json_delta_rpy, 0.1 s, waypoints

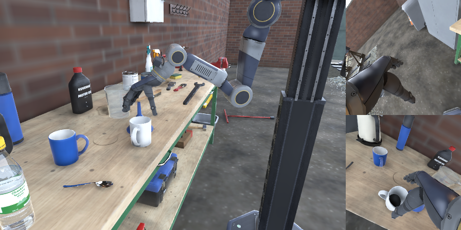R 288 -592 133, 26 1 -97, 3 -100 0, 96, tips 15 -12 123, 21 106 124, 4 106 125, -13 107 122, -28 104 102. L 494 -45 339, 0 0 -100, -100 0 0, 96, tips 15 12 123, 21 -106 124, 4 -106 125, -13 -107 122, -28 -104 102. Camera 989 -226 422, -88 -30 -36, -32 95 1

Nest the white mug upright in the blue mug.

{"right": {"position": {"x": 0.2, "y": 0.4, "z": -3.1}, "rotation": {"roll": 0.1, "pitch": 0.0, "yaw": 0.0}}, "left": {"position": {"x": 0.0, "y": 0.1, "z": 0.0}, "rotation": {"roll": -0.1, "pitch": -0.1, "yaw": 0.0}}}
